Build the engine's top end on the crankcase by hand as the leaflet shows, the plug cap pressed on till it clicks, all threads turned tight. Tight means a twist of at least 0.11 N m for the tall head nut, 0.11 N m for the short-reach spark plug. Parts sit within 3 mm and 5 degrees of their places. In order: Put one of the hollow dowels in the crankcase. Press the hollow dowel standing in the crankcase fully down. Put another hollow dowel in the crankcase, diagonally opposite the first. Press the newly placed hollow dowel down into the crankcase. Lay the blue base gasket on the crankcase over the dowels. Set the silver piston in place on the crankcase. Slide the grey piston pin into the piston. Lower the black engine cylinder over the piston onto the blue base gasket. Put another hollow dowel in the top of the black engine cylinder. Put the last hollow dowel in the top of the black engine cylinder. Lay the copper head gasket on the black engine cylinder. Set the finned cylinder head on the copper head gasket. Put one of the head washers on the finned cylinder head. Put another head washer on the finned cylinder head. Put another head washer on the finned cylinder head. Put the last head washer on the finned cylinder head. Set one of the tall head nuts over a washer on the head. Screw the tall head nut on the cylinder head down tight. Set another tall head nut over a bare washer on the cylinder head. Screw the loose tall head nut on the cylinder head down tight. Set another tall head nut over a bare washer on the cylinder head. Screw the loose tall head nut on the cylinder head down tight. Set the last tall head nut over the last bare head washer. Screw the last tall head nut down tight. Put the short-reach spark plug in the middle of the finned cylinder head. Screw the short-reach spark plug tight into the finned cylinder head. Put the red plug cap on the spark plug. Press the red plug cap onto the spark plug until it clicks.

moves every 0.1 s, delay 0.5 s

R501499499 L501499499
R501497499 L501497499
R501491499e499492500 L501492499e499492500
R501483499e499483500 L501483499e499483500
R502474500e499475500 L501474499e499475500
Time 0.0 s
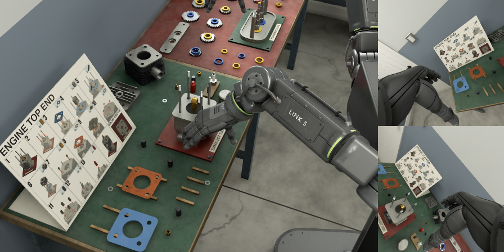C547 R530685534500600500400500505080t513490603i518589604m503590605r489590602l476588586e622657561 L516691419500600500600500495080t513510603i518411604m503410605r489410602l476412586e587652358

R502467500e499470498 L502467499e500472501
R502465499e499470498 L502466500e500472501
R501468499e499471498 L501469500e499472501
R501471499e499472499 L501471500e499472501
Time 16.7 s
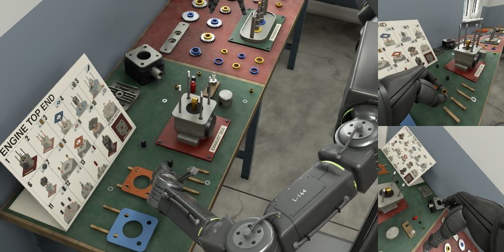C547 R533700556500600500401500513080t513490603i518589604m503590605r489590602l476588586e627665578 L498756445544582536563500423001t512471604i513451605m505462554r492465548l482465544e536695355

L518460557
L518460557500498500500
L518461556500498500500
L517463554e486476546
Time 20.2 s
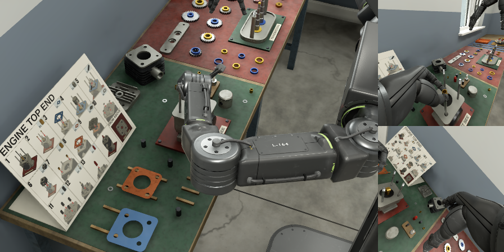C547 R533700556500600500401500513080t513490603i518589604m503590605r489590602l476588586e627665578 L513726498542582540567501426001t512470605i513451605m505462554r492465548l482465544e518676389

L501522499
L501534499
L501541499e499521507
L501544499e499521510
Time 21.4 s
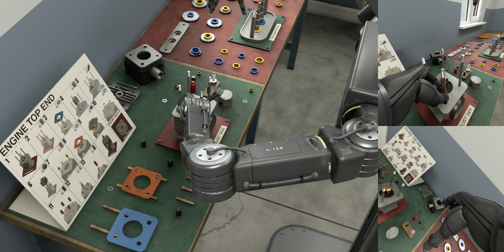C547 R533700556500600500401500513080t513490603i518589604m503590605r489590602l476588586e627665578 L513747498542581540567501426001t512470605i513451605m505462554r492465548l482465544e517687392

hold
Lt501494498i501506498
Lt500498499i500502499
Lt500501500i500499500
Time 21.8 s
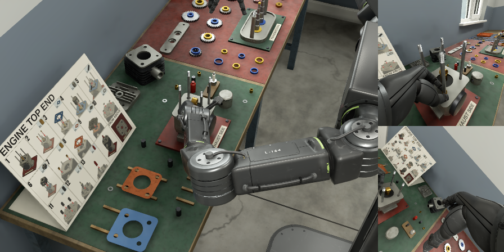C547 R533700556500600500401500513080t513490603i518589604m503590605r489590602l476588586e627665578 L513754498543581540568500426001t513470605i513451605m505462554r492465548l482465544e518692393

Lt500501500i500499500
Lt500502500i500498500
Lt500503500i500498500
Li500498500
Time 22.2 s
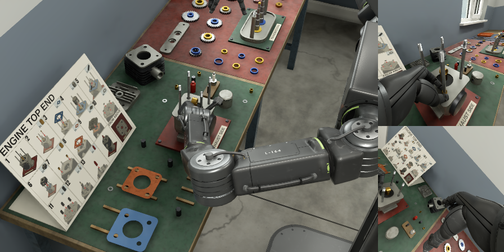C547 R533700556500600500401500513080t513490603i518589604m503590605r489590602l476588586e627665578 L513754498542581540568500427001t513470605i513450605m505462554r492465548l482465544e518692393

Lt499503500
hold
L501498499t499502500
L501496499
L501494499
L501494499m500500502r500501503l500500501
L501495499t500499500m500502504l501502503
Lm500501503l500501503
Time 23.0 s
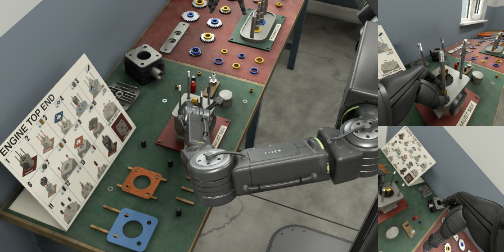C547 R533700556500600500401500513080t513490603i518589604m503590605r489590602l476588586e627665578 L513754498542581540568500427007t513474604i513447606m505462554r492465548l482465544e518692393

Lm500500502r500500502
Lm500500502l500500501
Lr500500502l500500501
Lm500500502l500500501
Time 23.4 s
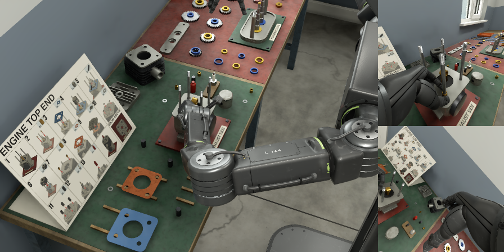C547 R533700556500600500401500513080t513490603i518589604m503590605r489590602l476588586e627665578 L513753498542581540568500427008t512475604i513447606m505462555r492465550l482465544e518691393

Lt500496500i500506500m500500504r500501503l501501503
hold
Lt500496500i500506500
Lt500496500i500502499
Lt500497499i501506498
Lt501489496i502514495m500500498r500499498l500500498
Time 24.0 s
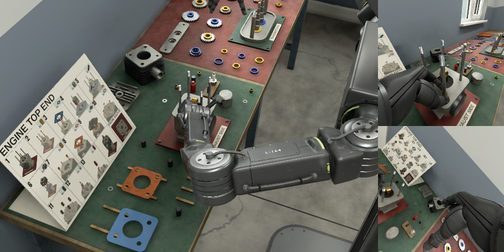C547 R533700556500600500401500513080t513490603i518589604m503590605r489590602l476588586e627665578 L513752498542581540568500427006t513474604i513447606m506463560r492466553l482466548e518691393

Lt501487495i503516494m500500497r500500497
Lt500493498i501509497l500500498
Lt500493497i501510496m500500497r500500498l500500498
Lt501491497i502511496
Lt501490496i502512495m500500498r500499498l500499499
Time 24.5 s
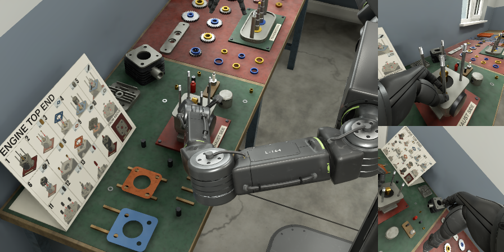C547 R533700556500600500401500513080t513490603i518589604m503590605r489590602l476588586e627665578 L513752498542581540568500427001t513471605i513451606m506464563r492467555l482467550e518691393

Lt501489496i502513495m500500498l500499499
Lt501488495i503514494l500499499
Lt501487495i503515493m500500498r499499499l500499499
L502500499t501486495i502516493r499499499l500499499
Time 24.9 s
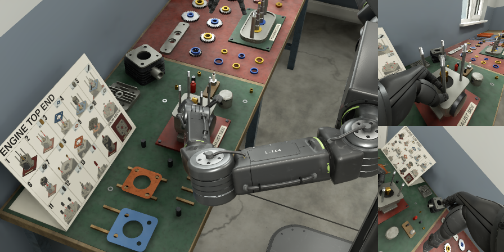C547 R533700556500600500401500513080t513490603i518589604m503590605r489590602l476588586e627665578 L512752498542581540568501427000t513469604i513453605m506463559r492466552l482467547e518691393

L502501500t501485494i500518492m500499498r500499498l500500498
L502503500t501484493i498518491
L501505499t503482493i497518491l500500499
L499507498t505482492i500519490m500500499r500500499l500499499
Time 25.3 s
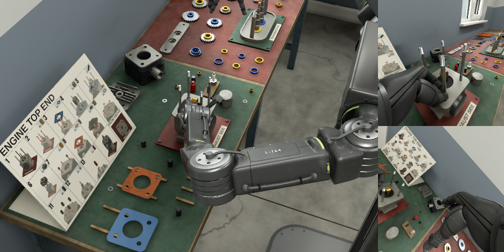C547 R533700556500600500401500513080t513490603i518589604m503590605r489590602l476588586e627665578 L512752498542581540568500427000t513468603i516454605m506463557r492466551l482466546e518691393

L498509497t505481492i502520490
L497510496t501483492m500500499
L497509494t498483492i503518490r499499499
L497510494t497484492m500500499
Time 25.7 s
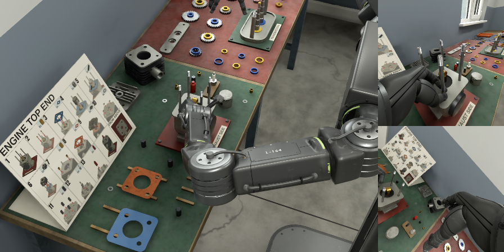C547 R534700556500600500401500513080t513490603i518589604m503590605r489590602l476588586e627665578 L513752498542581540568501426000t511467603i516455605m506462555r492465549l482466544e518691393

L496511494
L496512494
L496510494
hold
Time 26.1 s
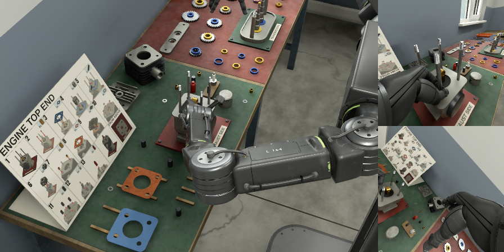C547 R534700557500600500401500513080t513490603i518589604m503590605r489590602l476588586e627665578 L514754499543581540568501426000t519463602i515460603m506462554r492465548l482465543e518692394

Lt494485493
Ll500500499
hold
hold
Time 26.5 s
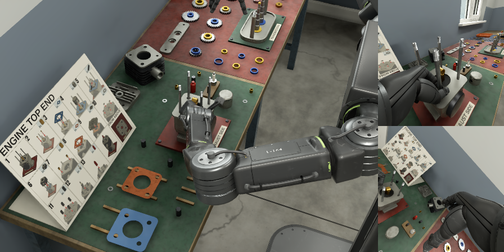C547 R534700557500600500401500513080t513490603i518589604m503590605r489590602l476588586e627665578 L514755500542581540567501426000t522461601i515461603m506462553r491464547l481465543e518693394

L496504493t496492497i501509496
L496500493t500501500i500501500l500500501
L497495493i499499500
L497491495t498501500i498500499
L498492495t498502500i499501498
Lt499502500i500503498
Lt495511501i499494499m500501503r500502502l501501502
